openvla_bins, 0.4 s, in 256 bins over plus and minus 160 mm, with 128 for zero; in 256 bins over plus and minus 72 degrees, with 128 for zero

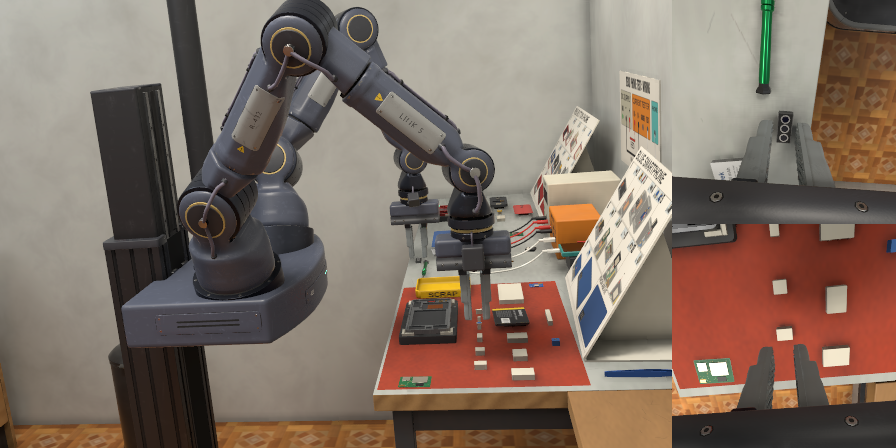R 218 134 1215, 10 97 22, 98 -6 -19, 16. L 193 66 1846, 10 97 22, -98 6 19, 19. Base. Camera 1286, -10 -97 -22

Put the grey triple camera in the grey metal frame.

128 128 128 128 128 128 37 128 133 129 128 127 128 44 128 128 128
